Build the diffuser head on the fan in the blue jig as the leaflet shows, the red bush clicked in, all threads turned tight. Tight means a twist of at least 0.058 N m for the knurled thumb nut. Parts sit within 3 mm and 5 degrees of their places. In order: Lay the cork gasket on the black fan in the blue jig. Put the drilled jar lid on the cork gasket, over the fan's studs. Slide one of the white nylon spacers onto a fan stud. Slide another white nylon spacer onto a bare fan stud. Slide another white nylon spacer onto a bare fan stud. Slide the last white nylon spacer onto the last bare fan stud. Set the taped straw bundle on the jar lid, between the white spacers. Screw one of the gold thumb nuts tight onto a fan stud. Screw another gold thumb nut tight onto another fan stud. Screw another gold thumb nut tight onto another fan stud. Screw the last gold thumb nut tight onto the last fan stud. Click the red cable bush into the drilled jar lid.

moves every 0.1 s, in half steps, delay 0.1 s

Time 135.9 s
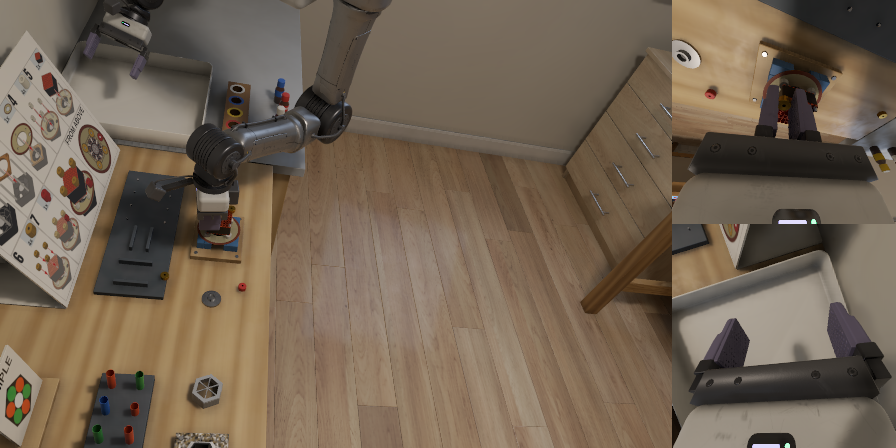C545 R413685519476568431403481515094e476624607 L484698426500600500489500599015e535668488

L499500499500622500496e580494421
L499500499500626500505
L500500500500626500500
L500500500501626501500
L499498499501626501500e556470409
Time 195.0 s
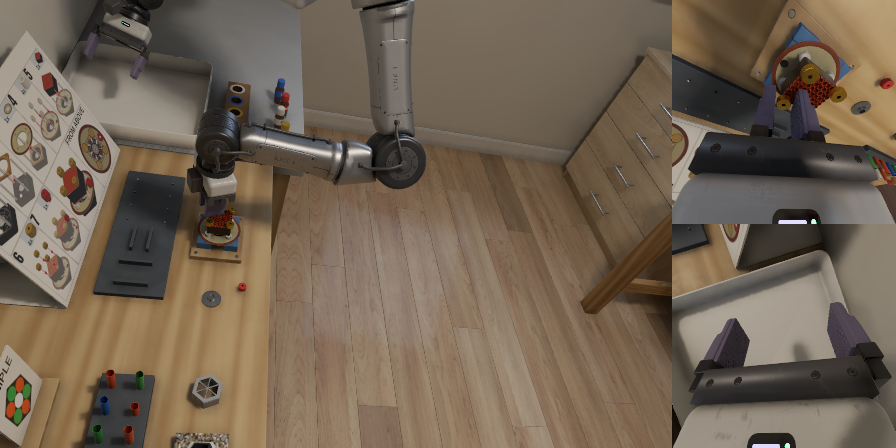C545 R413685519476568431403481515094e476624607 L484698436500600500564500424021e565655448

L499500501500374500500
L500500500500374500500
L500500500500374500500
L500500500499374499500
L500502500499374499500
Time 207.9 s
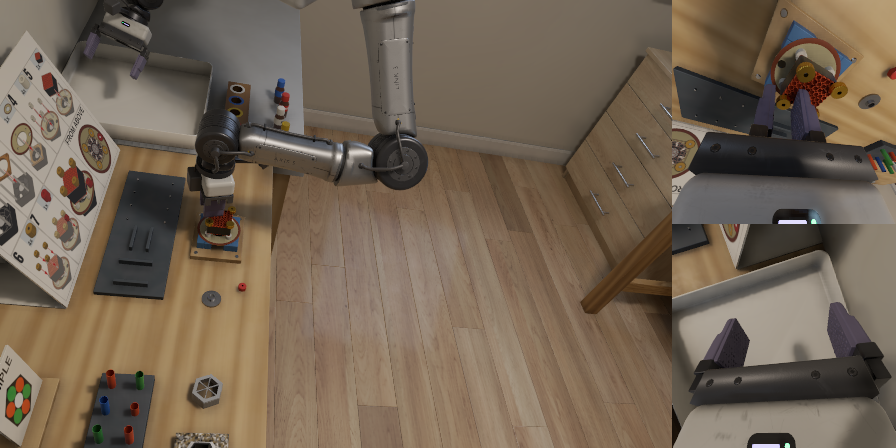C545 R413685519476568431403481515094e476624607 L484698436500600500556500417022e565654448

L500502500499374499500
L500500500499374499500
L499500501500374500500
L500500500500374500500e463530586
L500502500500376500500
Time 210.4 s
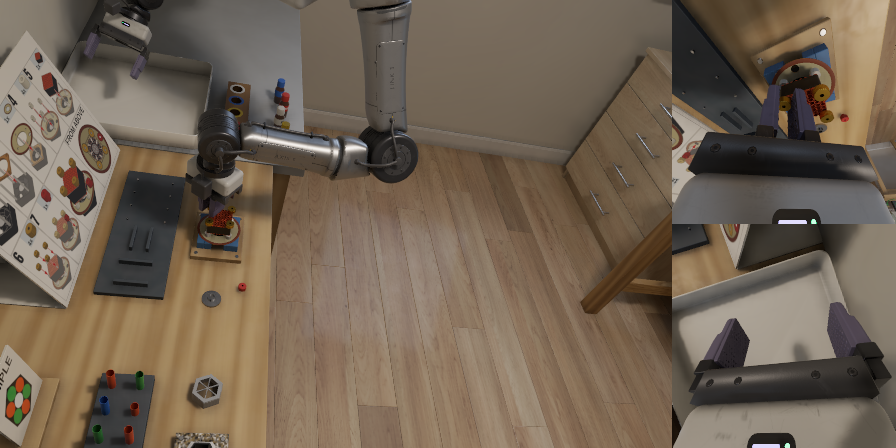C545 R413685519476568431403481515094e476624608 L484699436500600500573500432014e565655448

L500498500500626500500
L499500499500626500500
L499500499500626500500
L499500499500626500500
L500498500500626500505
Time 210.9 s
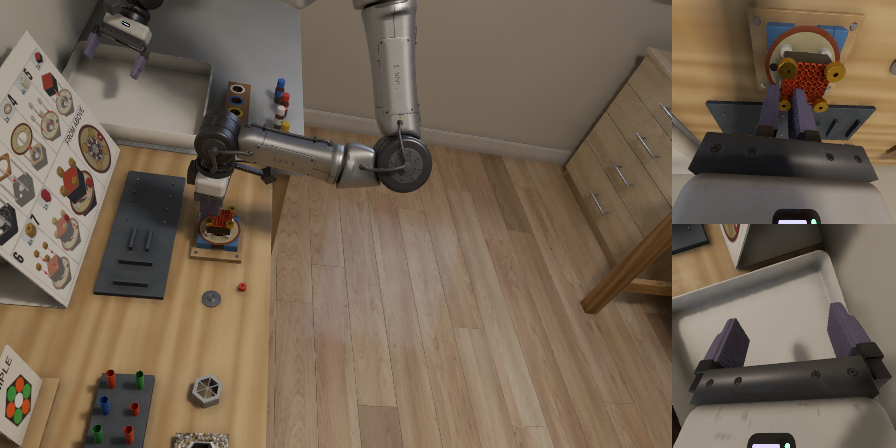C545 R413685519476568431403481515094e476624608 L484699436500600500471500404015e565644431

L500498500500626500500
L500498500500626500500
L499500499500628500500
L499500499500628500500
L500500497500626500500
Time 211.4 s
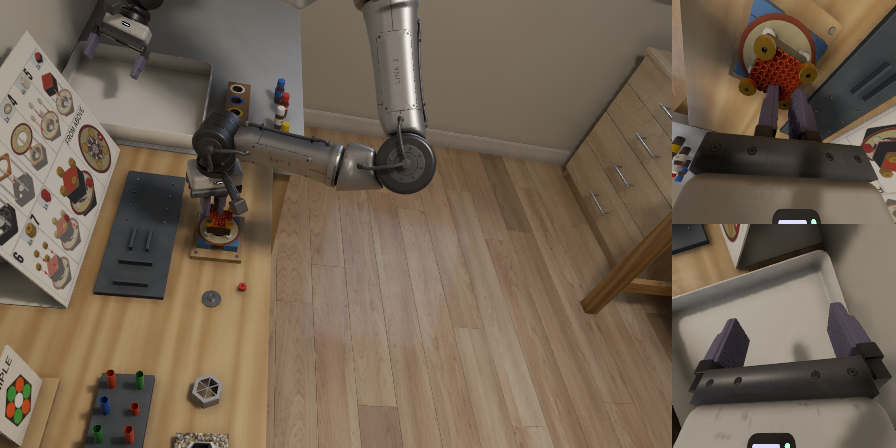C545 R413685519476568431403481515094e476624608 L484699436500600500401500484015e562635419

L500498500500626500500
L499498499500626500500
L499498501500626500510
L499500501501626501506
L500500500501618501500
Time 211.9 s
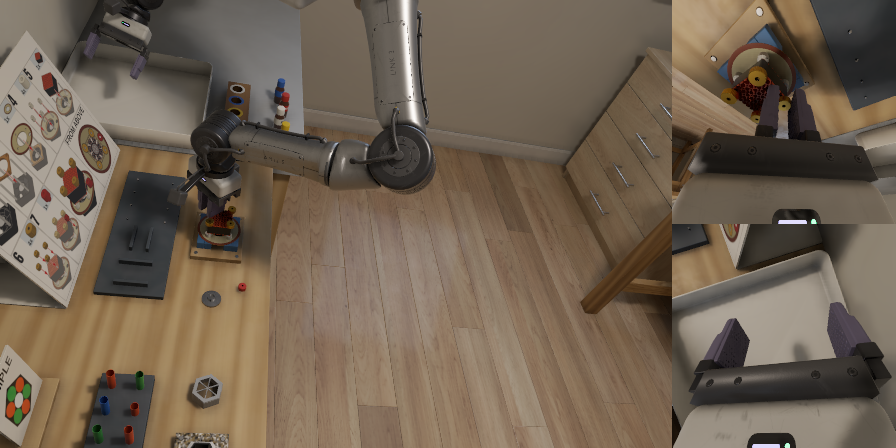C545 R413685519476568431403481515094e476624608 L484698436500600500442500581015e557626410

L500500500500578500500
L500500500500532500500
hold
hold
hold
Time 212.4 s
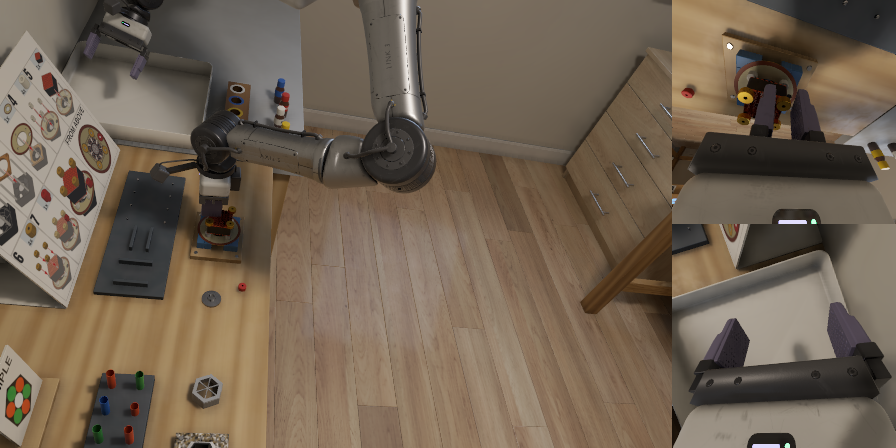C545 R413685519476568431403481515094e476624608 L484698436499600500484500599021e555623407

hold
L503468497500494500500
L505438491500482500503
L516432474500446500500
L527450460501412499504
L534474452501390499500
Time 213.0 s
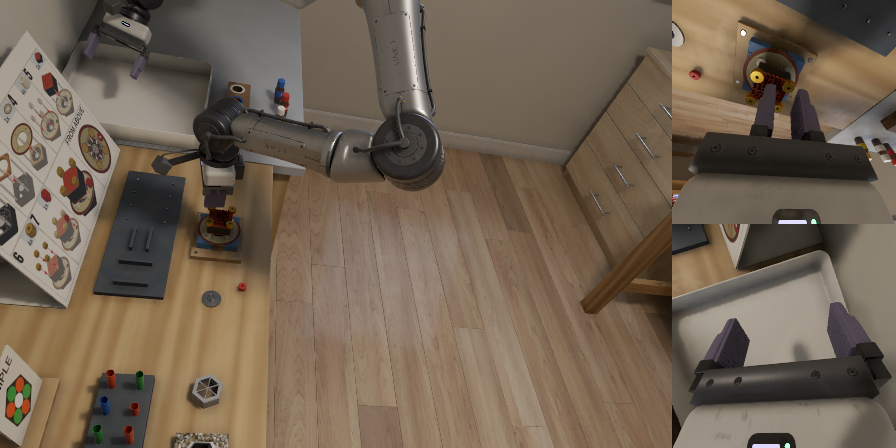C545 R413685519476568431403481515094e476624608 L486688432499600500460499592021e562618407

L535490448500386500506
L535500448500384500500
L537502447500384500500
L535504448499384499500
L534504447499384499504
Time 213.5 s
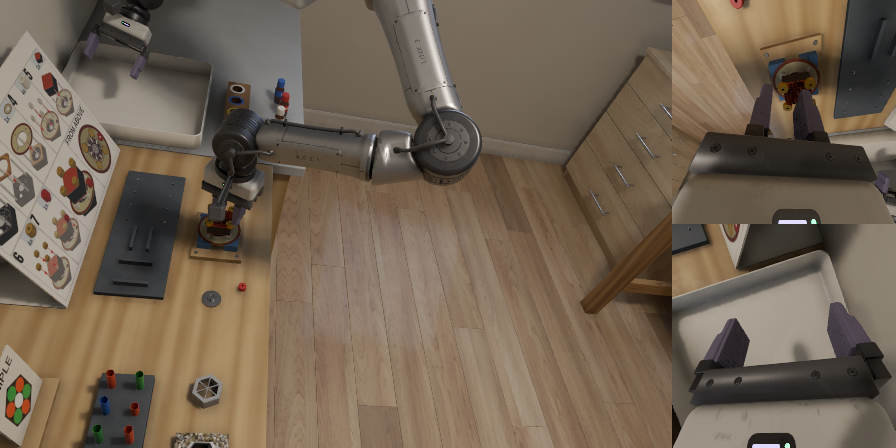C545 R413685519476568431403481515094e476624608 L496686419499600500401499514027e575617412

L534506447500384500500
L535508445500384500500
L538520445500384500500
L535536448500392500500e517504514
L527562460500422500500
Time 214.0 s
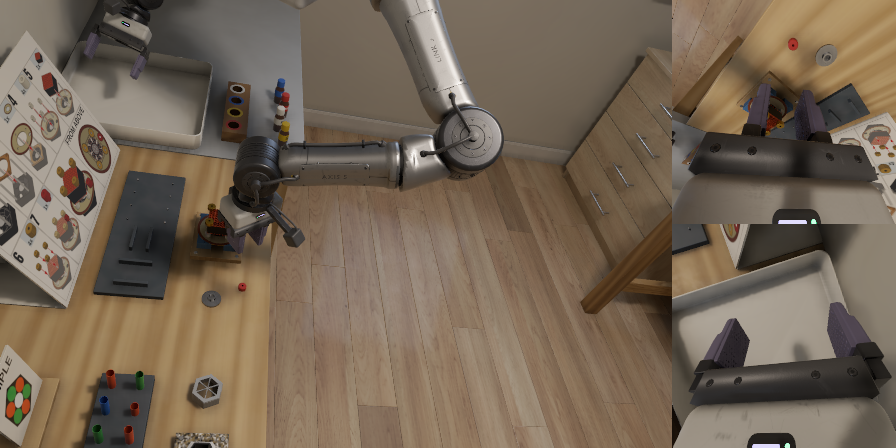C545 R413685519476568431403481515094e476624608 L505689405500600500437500422031e582618417

L518576473499458499503
L510570487500484500500
L506552494
L504528496
hold
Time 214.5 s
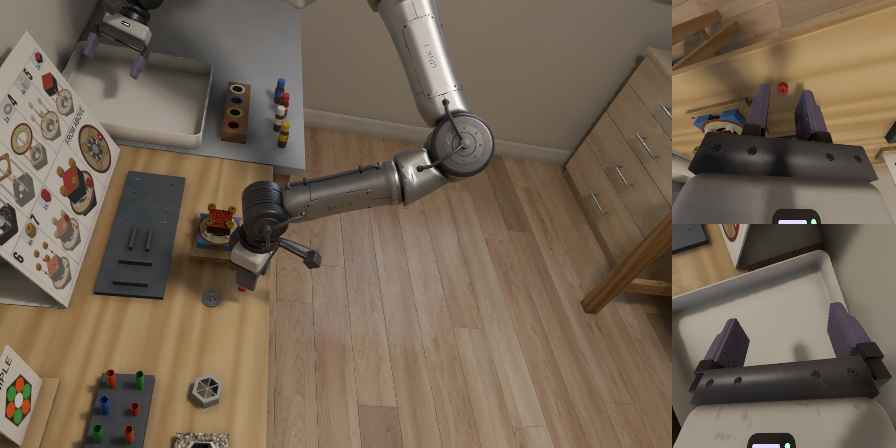C545 R413685519476568431403481515094e476624607 L509705400500600500461500408034e580623419

hold
hold
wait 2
L500514500499500499493
L500528500499498499491
L500534500
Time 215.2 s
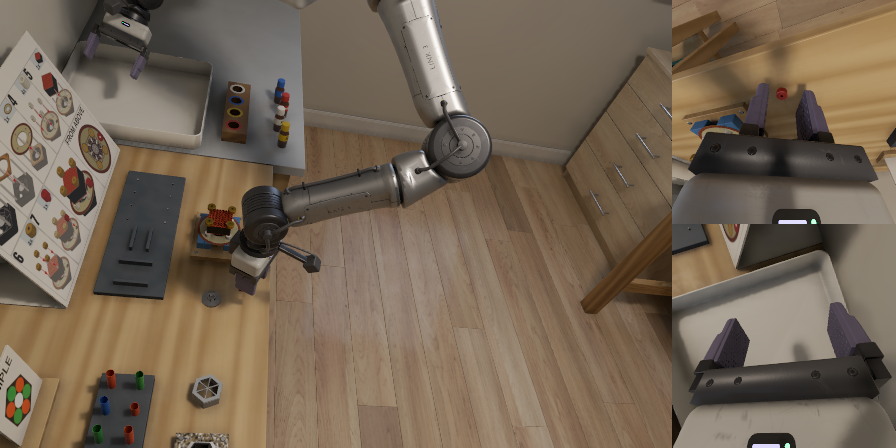C545 R413685519476568431403481515094e476624608 L509707400500600500461500408034e579625420

L501528499
L500522500
L500518500
L500510500
hold
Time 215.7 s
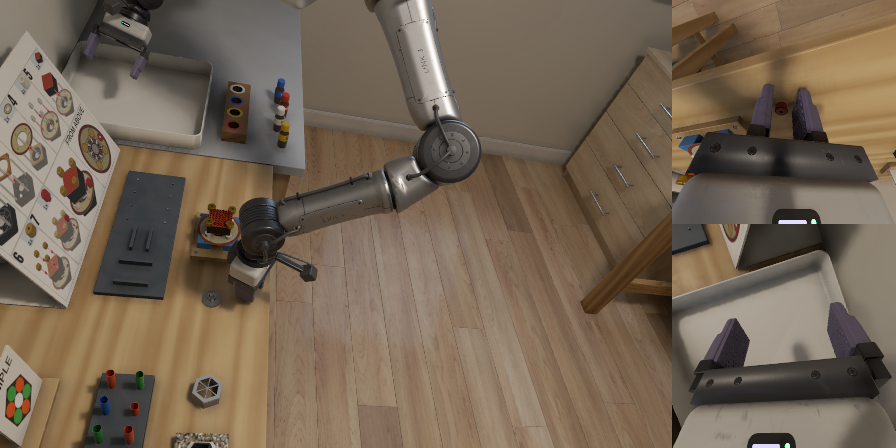C545 R413685519476568431403480515094e476624608 L509713400500600500462500408025e577627421

hold
L500500500500500500475
hold
hold
hold
hold
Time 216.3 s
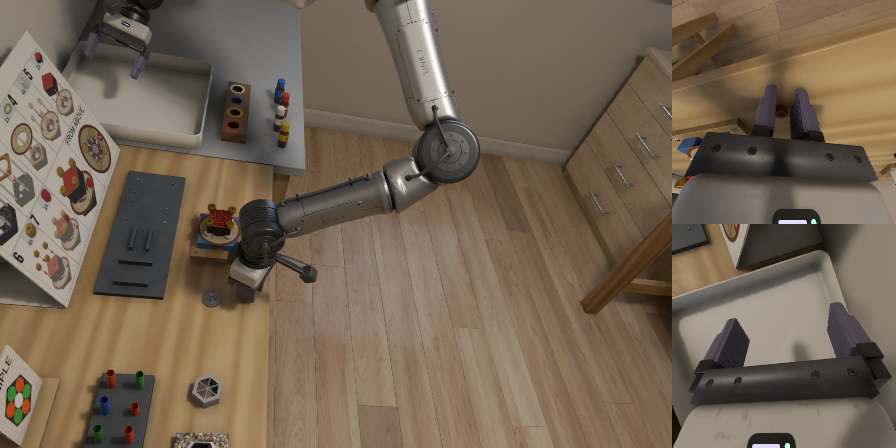C545 R413685519476568431403481515094e476624608 L509713400501600500462500408015e577627421

hold
hold
hold
L500466500
L499432501
L497410506500490500500
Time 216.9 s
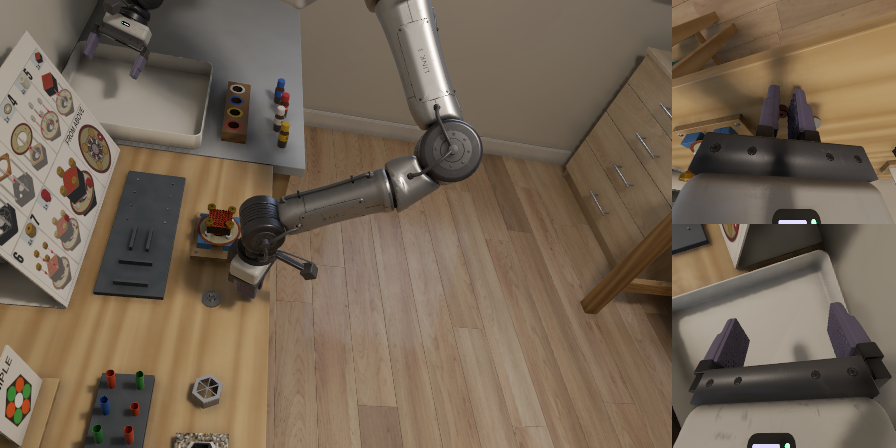C545 R413685519476568431403481515094e476624608 L509707400500600499462499408014e579624420

L492410523501476501500
L479424552501446501500
L470448579500418500500
L462476599500398500500
L459494607500388500500
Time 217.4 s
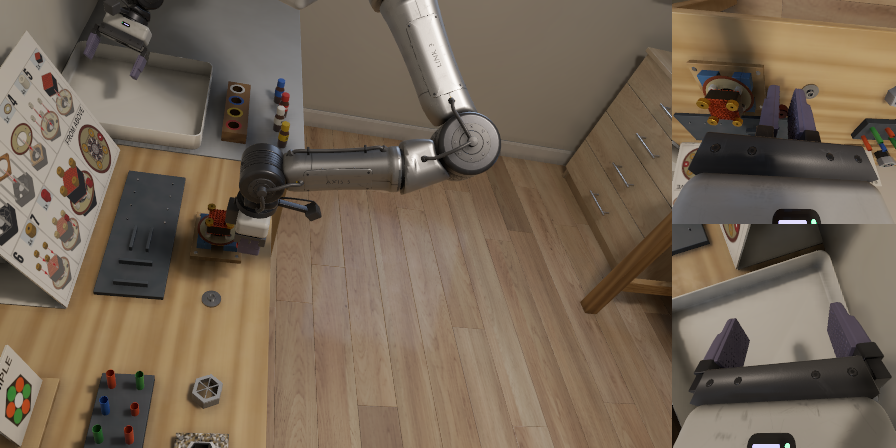C545 R413685519476568431403481515094e476624608 L503690414500600499514499401014e582625422

L458504609503384500500
L456506610501380501500e466578553
L456506610500378500500
L458508609500380500500
L464526579500394500500
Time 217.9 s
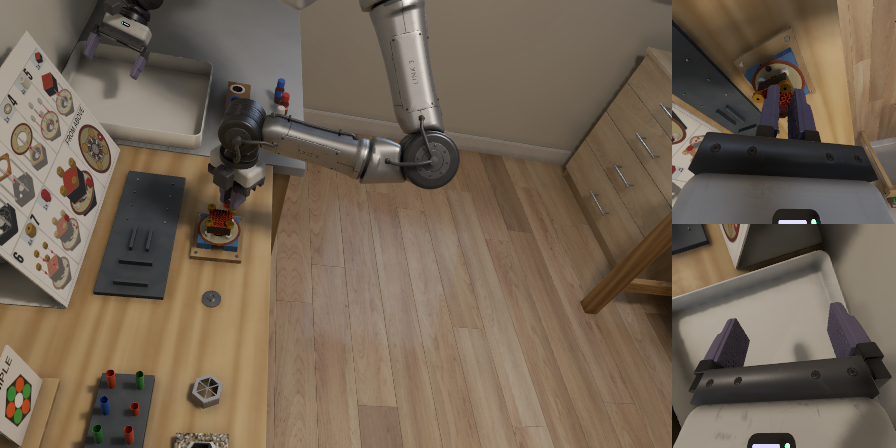C545 R413685519475568431403480515094e476624607 L492691442500600500593500463014e573645438

L470548540500414500500
L483552500500448500500
L494542480500478500500
L501524479
hold
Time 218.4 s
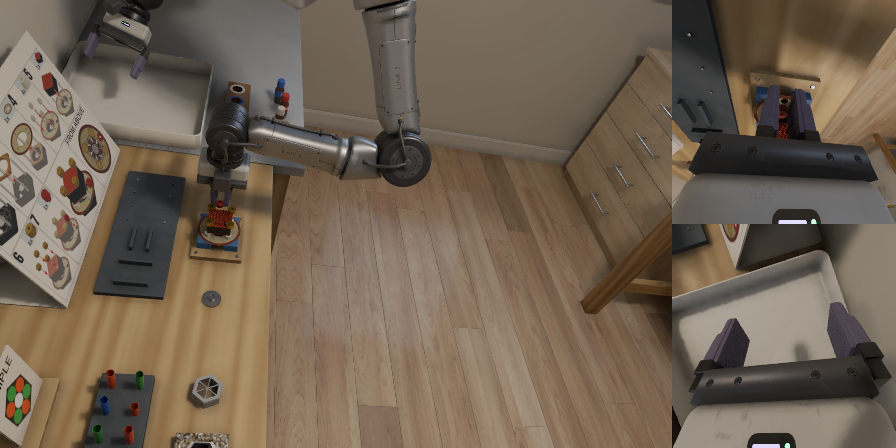C545 R413685519476568431403481515094e476624607 L488702444501600500600499504014e569653447

hold
hold
L506512497
L510522493
L508524494
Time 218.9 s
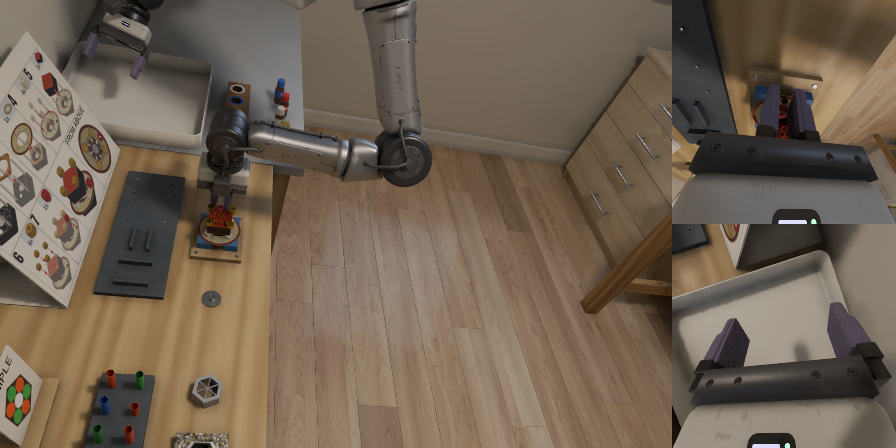C545 R413685519476568431403481515094e476624608 L489704444501600500600499504014e570653448

L503518497
L500512500
L500510500
L500510500
L501514501
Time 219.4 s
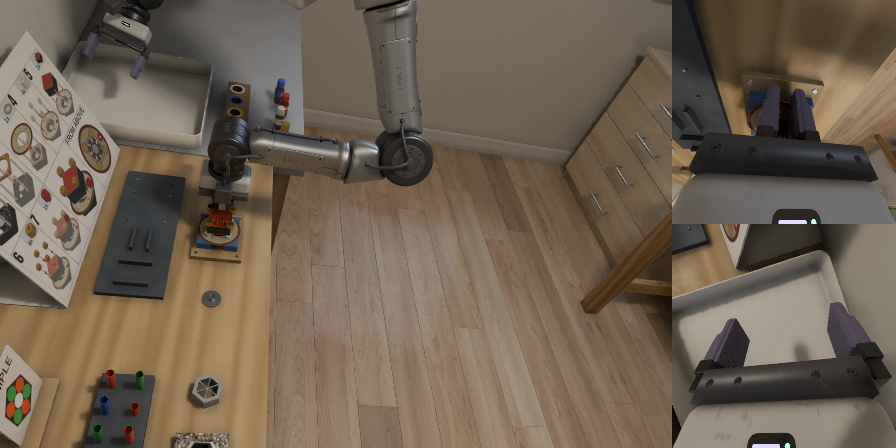C545 R413685519476568431403481515094e476624608 L489707443500600500600500504014e570653448

L501518501
L501522501501500501500
hold
hold
hold
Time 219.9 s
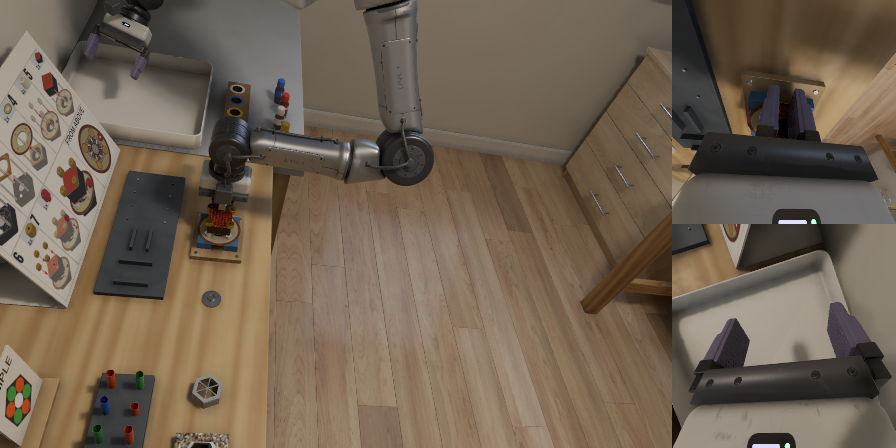C545 R414685519476568431403481515094e476624608 L489707443499600499600501504014e570653449

L501522501
L501524501
hold
hold
L501526501
L501528501
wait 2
L501522501
L501514501
L503506503e500496494
L503500503503500500510
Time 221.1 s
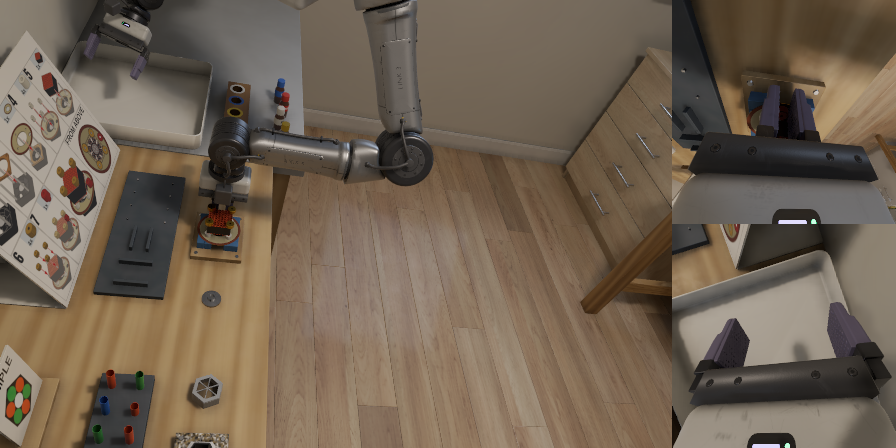C545 R413685519476568431403481515094e476624608 L489707443500600499600500504014e570653448

L501498501501500499506
hold
hold
hold
hold
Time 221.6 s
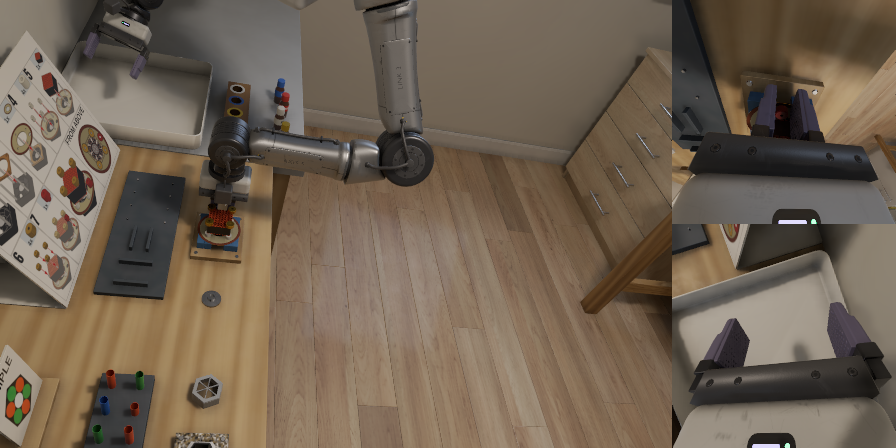C545 R413685519476568431403481515094e476624608 L489707443500600500600500504020e570652448

hold
L500494500
L500486500
L500482500
L500484500
hold
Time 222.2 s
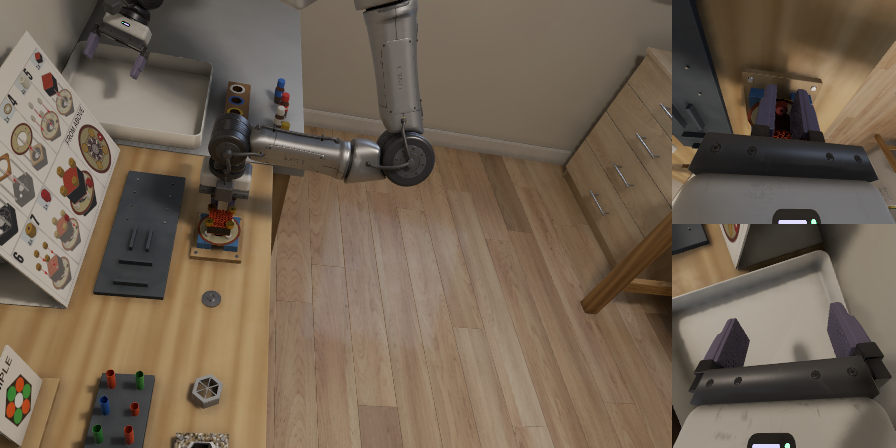C545 R413685519476568431403481515094e476624608 L489704443500600500600500504020e570652447

hold
L500500500
hold
L500500500500500500480
hold
L500502500
L500506500501500501500
L500510500
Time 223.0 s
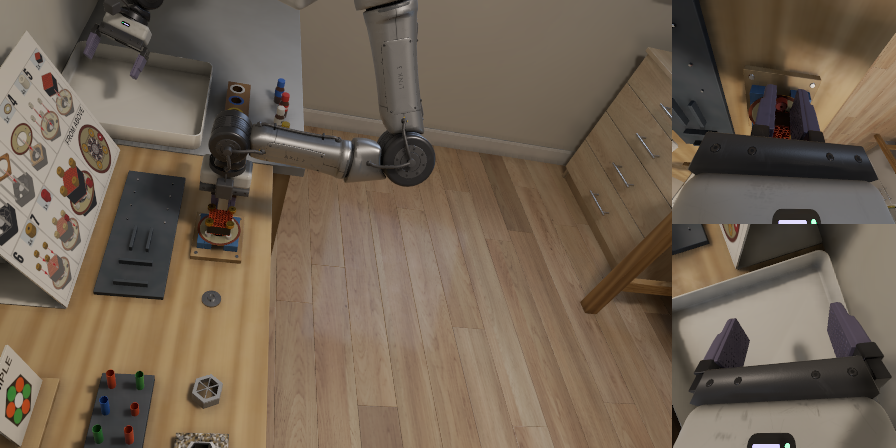C545 R413685519476568431403481515094e476624608 L489703443500600500600500504012e571652447

L500512500
L499512501
L499516501
L499520501
L499524501
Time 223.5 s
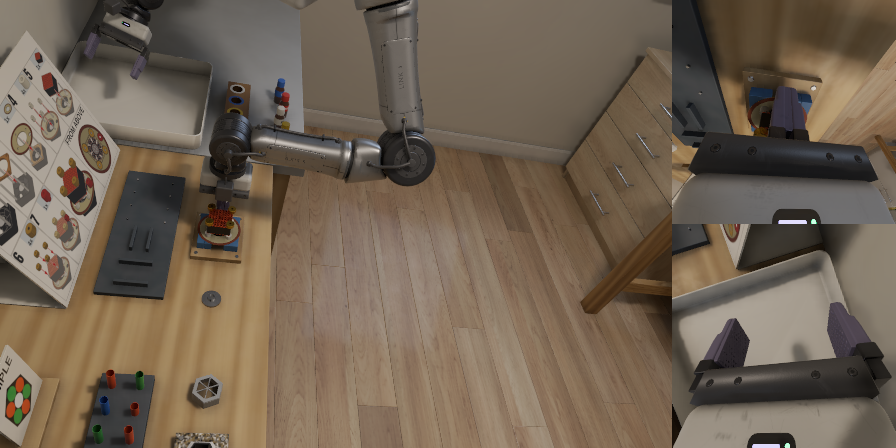C545 R414685519476568431403481515094e476624608 L489705443499600500600501504000e570652448

L499528501
hold
hold
L499518501
L499510501
L499502501503500500500
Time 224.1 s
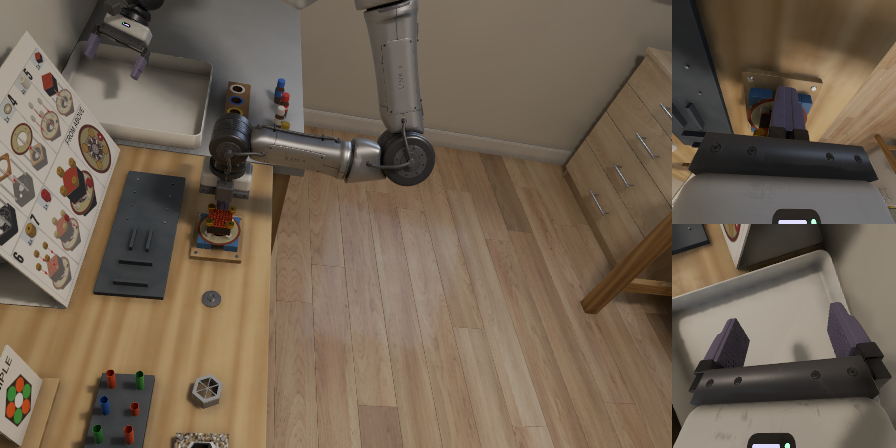C545 R414685519476568431403481515094e476624608 L489705443500600499600500504000e570652448

L499496501503500500522
L499494501
hold
hold
hold
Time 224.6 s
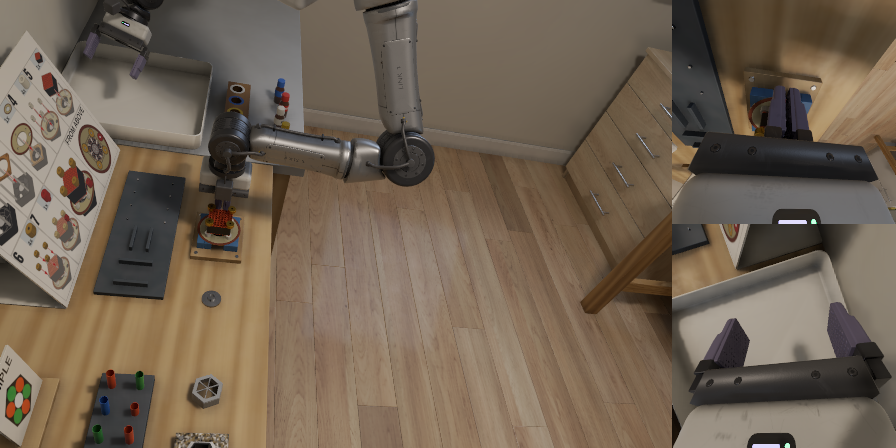C545 R413685519476568431403481515094e476624608 L489704443500600500600500504012e570652448

hold
hold
L500506500
L500510500
L500512500
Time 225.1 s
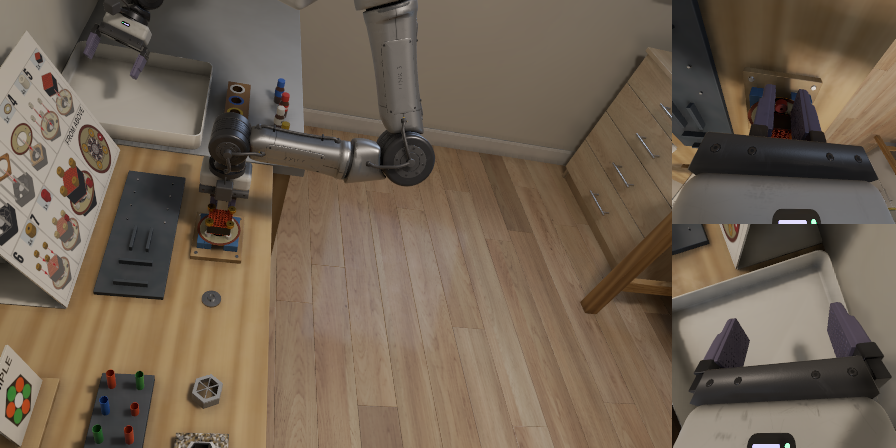C545 R413685519476568431403481515094e476624608 L489705443500600501600500504022e570652448

L500512500
hold
hold
hold
L500500500500500500494
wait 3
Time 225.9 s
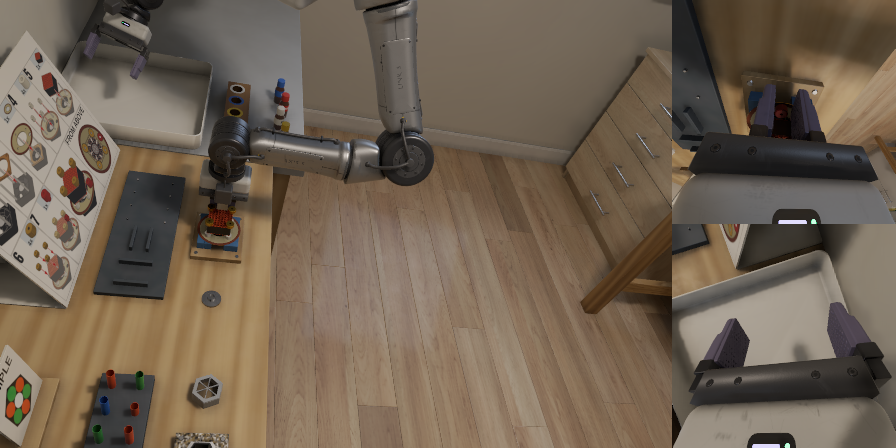C545 R413685519476568431403481515094e476624608 L489707443500600501600500504022e570653448

hold
L500500500500500500494
hold
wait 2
L500496500500500500495
hold
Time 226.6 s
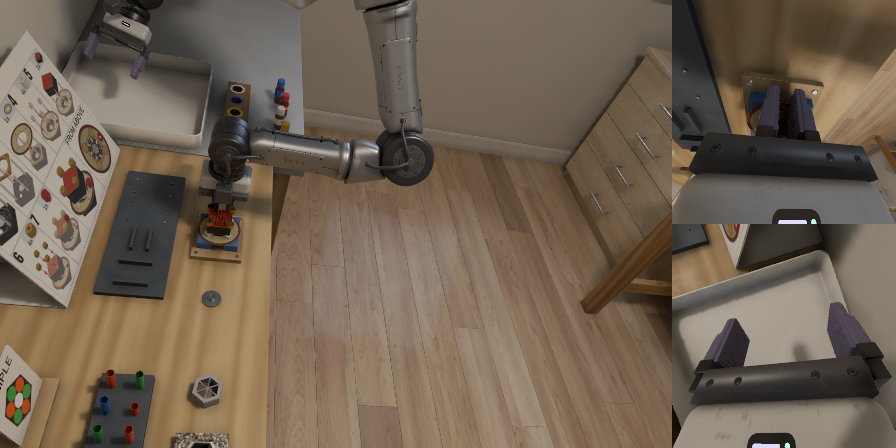C545 R413685519476568431403481515094e476624608 L489706443500600501600500504014e570653448

L500496500
hold
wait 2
L500504500
L500506500500500500510
L500504500500500500507
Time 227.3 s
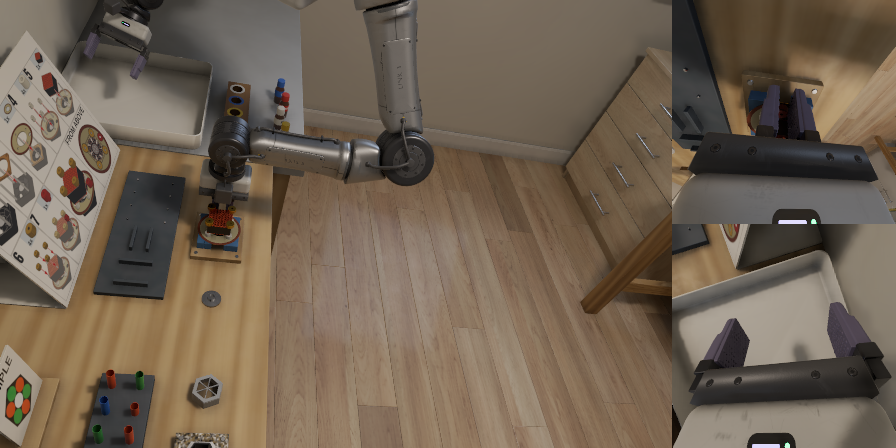C545 R413685519476568431403481515094e476624608 L489707443500600501600500504014e570653448

hold
L500502500
L501498501
L499478510
L499456518500500500514
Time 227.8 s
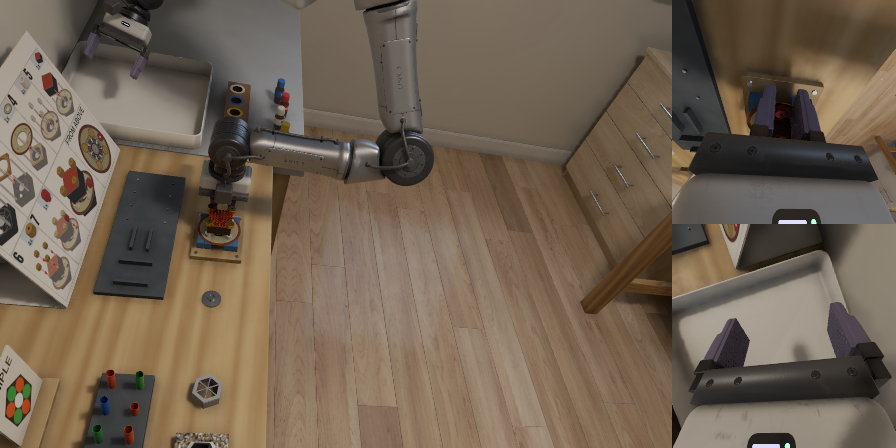C545 R413685519476568431403481515094e476624608 L489705444500600501600500504021e570653448

L498434523499500501500e503494491
L499422518496500504525e503492489
L490418505486500515500e510490490
L481426493474500528531e520490497
L476436485467500538500
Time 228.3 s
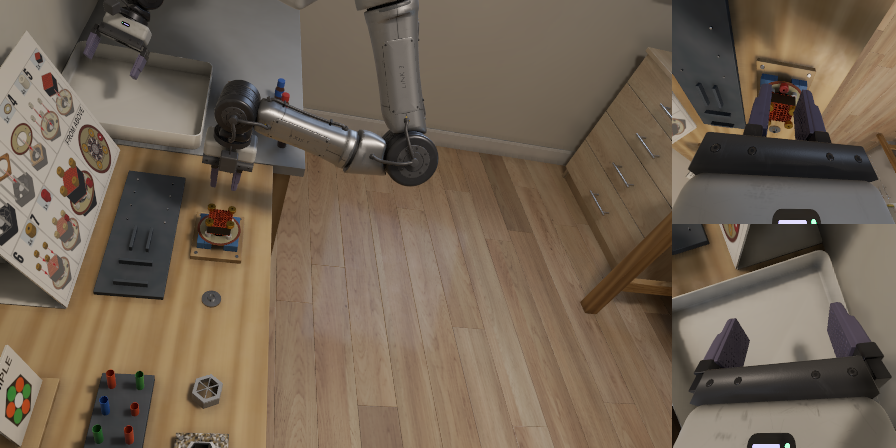C545 R413685519476568431403481515094e476624608 L487687447490599491599511504038e573651447

L477448484466500539519
L477454484467500538500
L478458485468500533504
L483466489475500526500
L488476492482500519500
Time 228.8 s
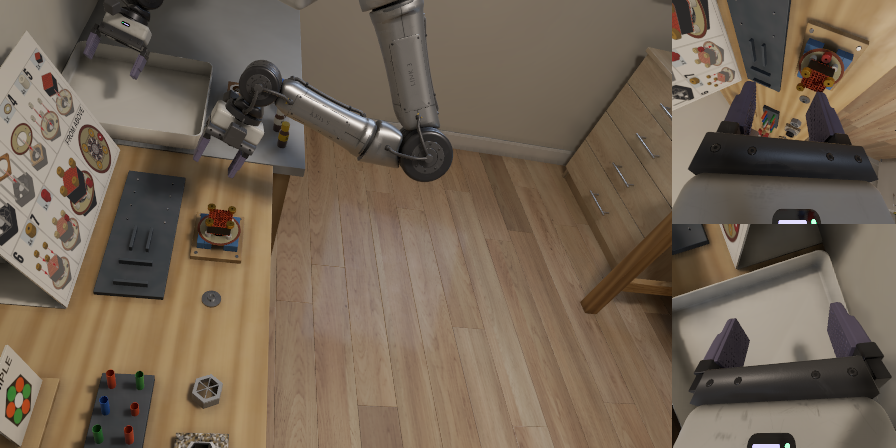C545 R413685519476568431403481515094e476624608 L481675443461585465592540497060e579649450

L494488494490500510500
hold
hold
hold
hold
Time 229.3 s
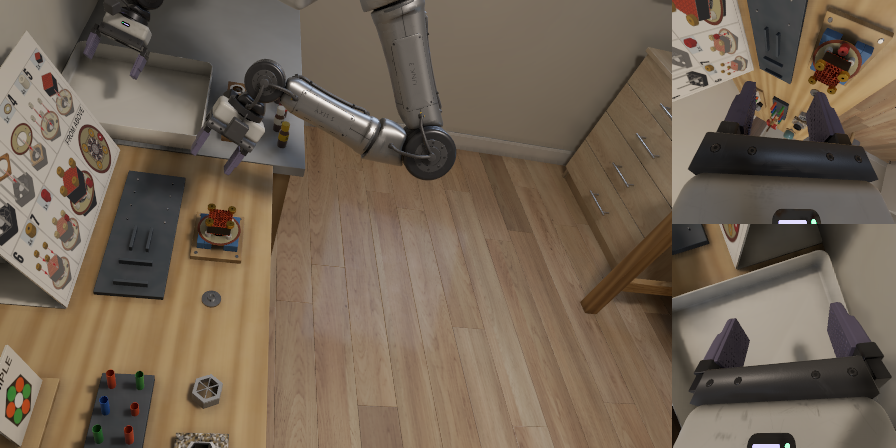C545 R413685519476568431403481515094e476624608 L481673442458582461590544495060e580648450

hold
hold
hold
hold
hold
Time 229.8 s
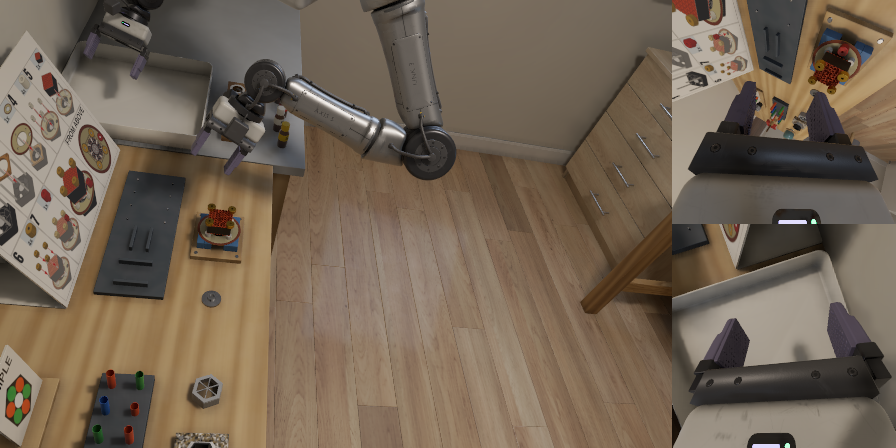C545 R413685519476568431403481515094e476624608 L481673442458582461590544495060e580648450

done
